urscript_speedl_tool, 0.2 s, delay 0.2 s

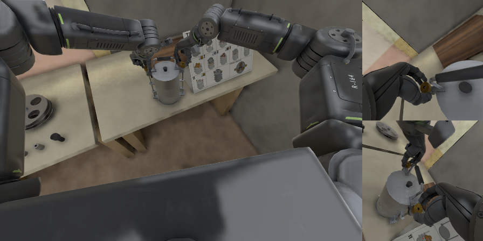R 8 397 488, 0 100 -1, -81 0 59, 26, tips 13 21 104, 20 59 105, 5 60 105, -9 34 55, -18 33 50. L -149 408 465, 0 100 0, 64 0 -76, 26, tips 13 -21 104, 20 -59 105, 5 -59 105, -8 -34 55, -18 -33 50. Base. Camera 617, 0 89 45, 100 0 0

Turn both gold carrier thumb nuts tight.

speedl(in_tool([-0.001, 0.004, 0.006, 0.00, 0.00, 0.00]), a=5) # right
rq_move(170) # right
set_thumb([0.000, 0.000, 0.000]) # right
set_index([0.000, 0.000, 0.000]) # right
set_middle([0.000, 0.000, 0.000]) # right
set_ring([0.000, 0.000, 0.000]) # right
set_little([0.000, 0.000, 0.000]) # right
speedl(in_tool([0.000, 0.000, 0.000, 0.00, 0.00, 0.00]), a=5) # left
rq_move(170) # left
set_thumb([0.000, 0.000, 0.000]) # left
set_index([0.000, 0.000, 0.000]) # left
set_middle([0.000, 0.000, 0.000]) # left
set_ring([0.000, 0.000, 0.000]) # left
set_little([0.000, 0.000, 0.000]) # left
set_base([0.000, 0.000, 0.00])
